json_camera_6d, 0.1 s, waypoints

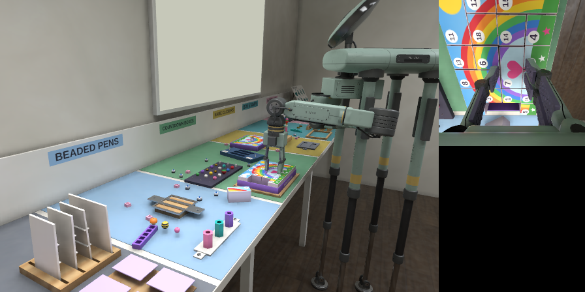R 220 86 1207, -1 97 26, 87 13 -47, 44. Base. Camera 460, 1 -97 -26
{"arm": {"position": [0.220, 0.086, 1.207], "rotation": [0.485, -0.222, 0.846, 0.874, 0.135, -0.466], "gripper": 0.044}, "base": [0.000, 0.000, 0.000]}

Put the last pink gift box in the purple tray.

{"arm": {"position": [0.220, 0.076, 1.205], "rotation": [0.485, -0.223, 0.846, 0.874, 0.135, -0.466], "gripper": 0.044}, "base": [0.000, 0.000, 0.000]}
